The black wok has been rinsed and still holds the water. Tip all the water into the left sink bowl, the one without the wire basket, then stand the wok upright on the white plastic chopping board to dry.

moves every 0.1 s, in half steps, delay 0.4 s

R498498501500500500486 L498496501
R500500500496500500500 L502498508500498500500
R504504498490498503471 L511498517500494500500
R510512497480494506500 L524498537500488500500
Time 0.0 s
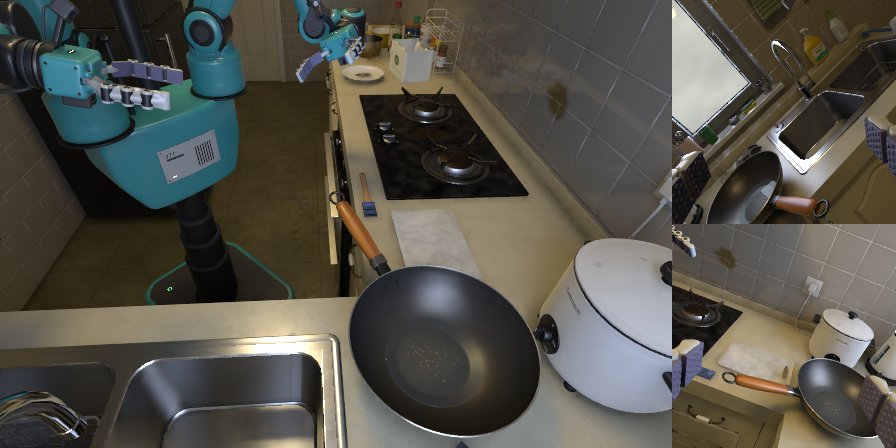C542 R436556386596524516519489402116e352478451 L490572454471513405415543532116e451488517

R518518495470490507476 L538496557500480500500
R524528494458486510500 L548496576500474500500
R531536491446482512482 L553496590500470500500
R537542488436478515500 L553498599500468500500
R540548486430474516482 L551498604500466500500
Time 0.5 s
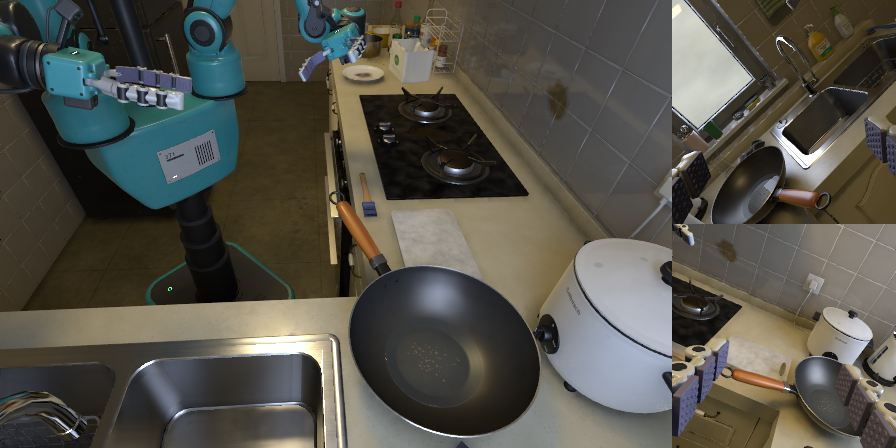C542 R437557385595526516521483404084e352478451 L493572458475513404414543528116e451488518

R542550485426470518500 L547498609500466500500
R544550484425468516482 L541496611500466500500
R544550484425464516500 L535496612500466500500
R544550484425462516500 L530496615500466500500
R542550485425460516500 L524496612500468500500
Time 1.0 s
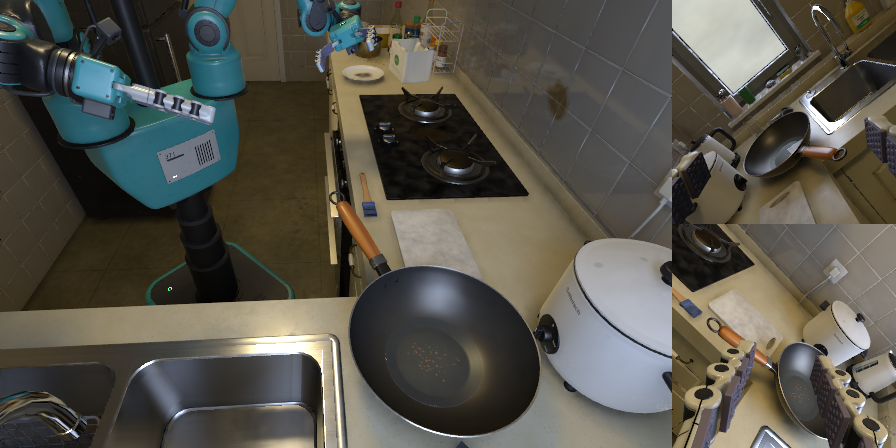C542 R445566383590541516537450422044e354479447 L504572476496513401410543509116e451488526

R542548485425458516500 L518498605500470500500
R542548485427456515500 L512498588500474500500
R541548483428454517500 L506498569502480499500
R541548483428452517500 L502496544502486499500
R541548483428450517500
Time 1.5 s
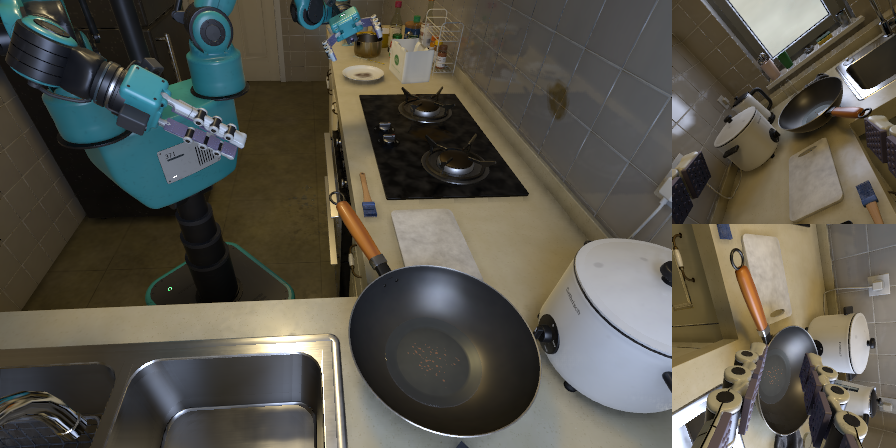C542 R454577380580558511559425469029e358479441 L511572500519513403410543488116e447488535

R541548483430448516500
R541548483430448516500
R541546483430446518500
R542546485430444518500
R544546484431444519500
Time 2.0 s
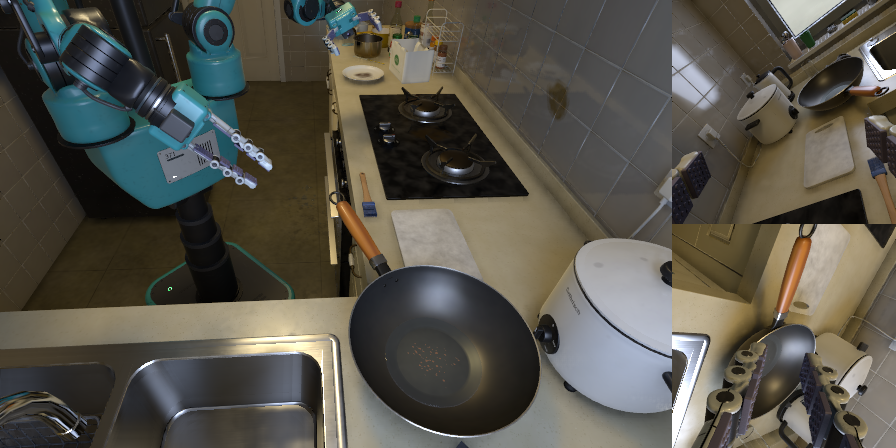C542 R463588377570571503567432530029e365481435 L512572511531513406412543478116e445488540

R543548483433442519500
R543548483433442519500
R545550482433440519500
R546552481434440520500 L496496500
R548554480435440522500
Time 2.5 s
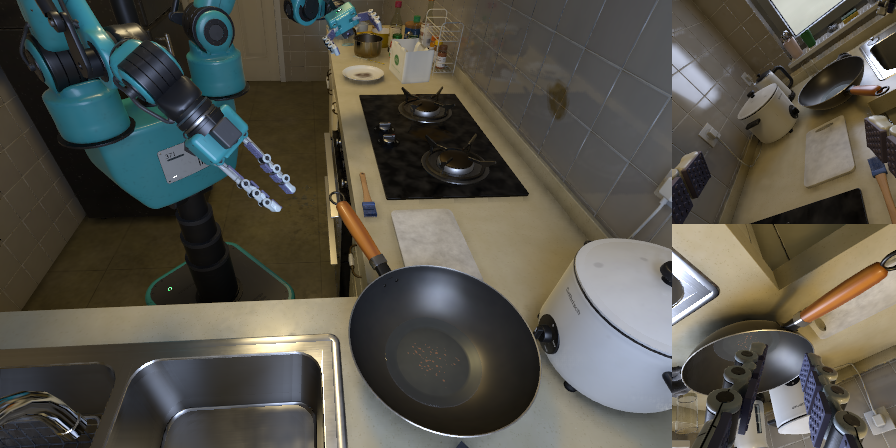C542 R473598374562578492551468580029e375484430 L512572511531513406413543477116e444488540

R550556479435438522500
R551558476433438523500
R553560475433438523500
R554560474434438525500
R554560474438440523500
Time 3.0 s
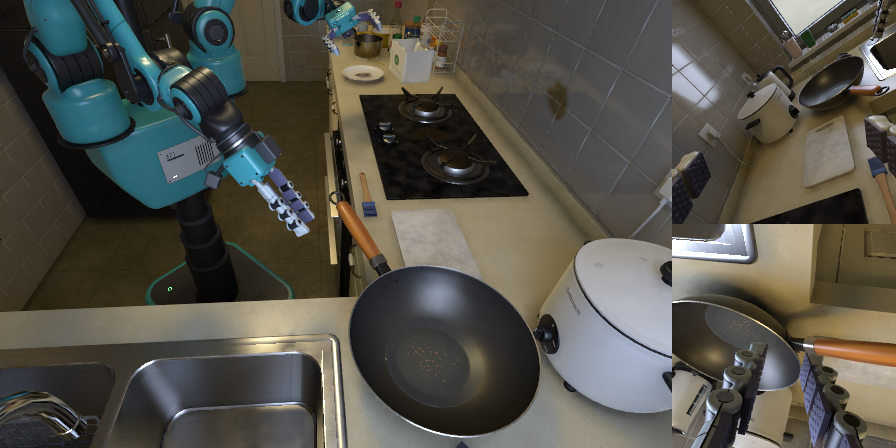C542 R483609370557580480513515598029e387490425 L512572511531513406413543477116e444488539

R553560475440444524500
R548554475446450521500
R541548479454456519500
R532536484463466515500
R521526489472474512500
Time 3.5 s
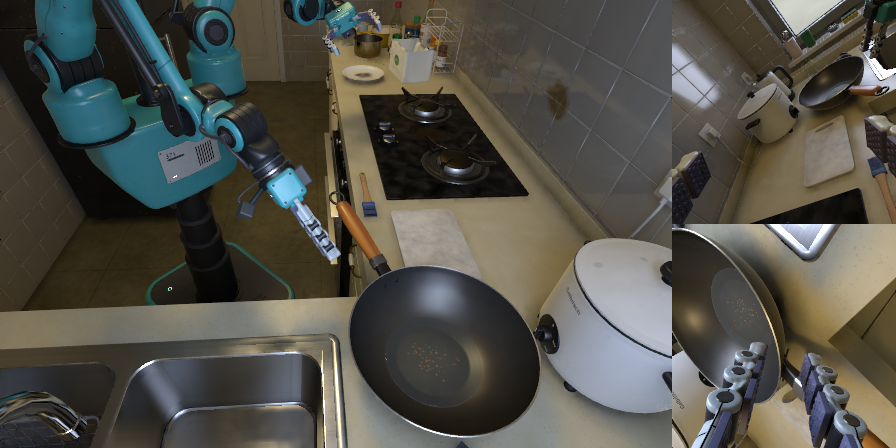C542 R495622364555577468467556576029e402500420 L512572511531513406413543477116e444488539

R512514494481484507500
R504506495
hold
hold
hold
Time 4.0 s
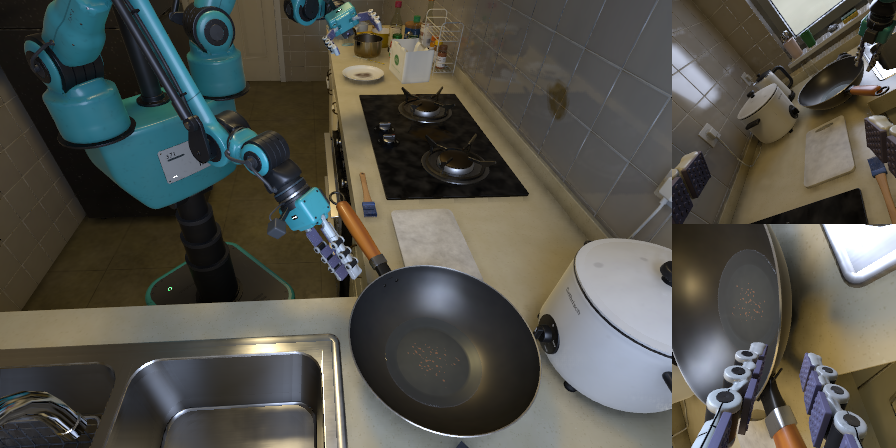C542 R503631361556573461443568545029e412511417 L512572511531513406413543477116e444488539

hold
hold
R496494500 L496496500
R496492500 L494494501
hold
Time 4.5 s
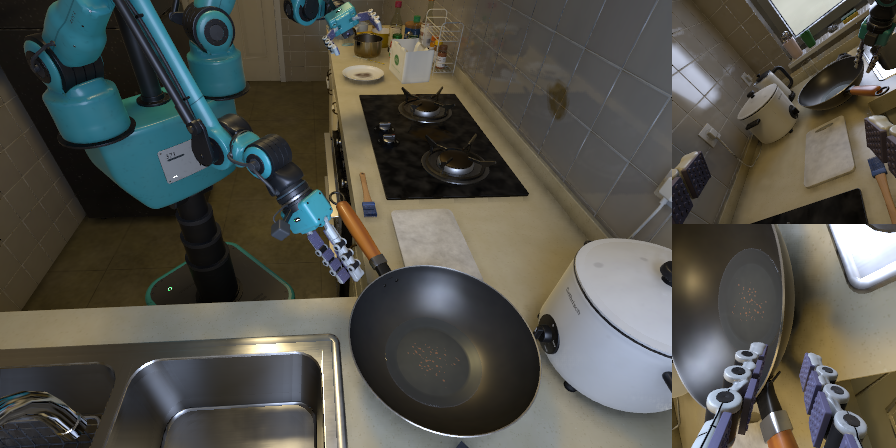C542 R503632360556573460441569542029e413513417 L512572511531513406413543477116e444488539

R496494500
hold
L497496499
hold
R497498499
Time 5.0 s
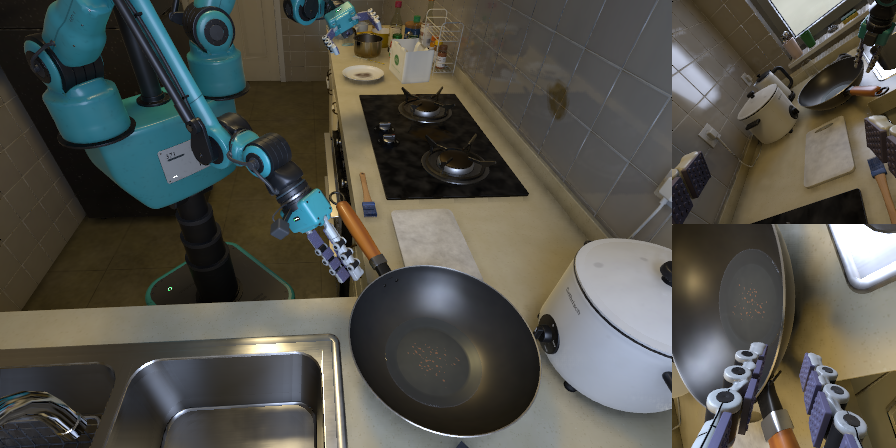C542 R503632360556573460441569542029e413512417 L512571511531513406413543477116e444488539

R504504494
R511514487500498500500
R525530478
R535546468
R544558464
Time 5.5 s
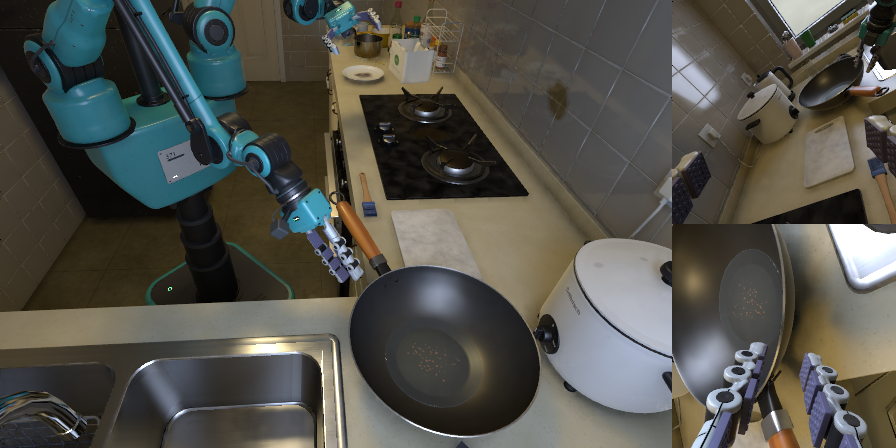C542 R503632360556573460441569542030e413512417 L512571511531513406413543478116e444488539

R548562462
R545558466
R538552469
R532542475
R528536479
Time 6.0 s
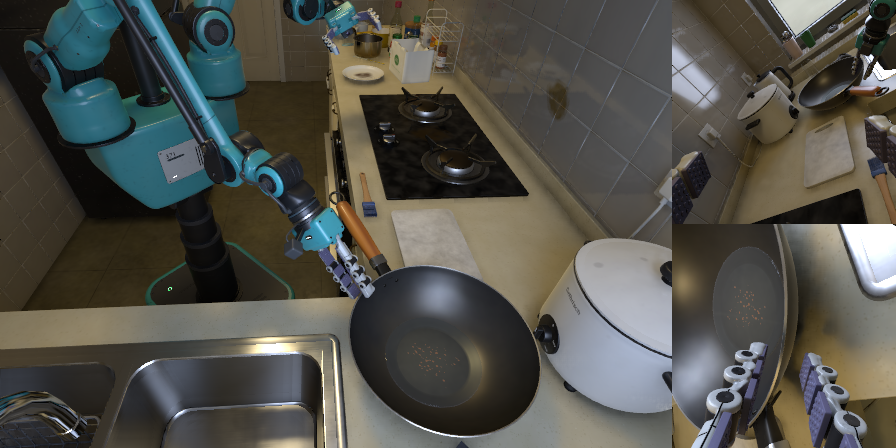C542 R509640355556573461440569542030e417520413 L512571511531513406413543478116e444488539

R524530481
R520524485
R512516489
hold
hold
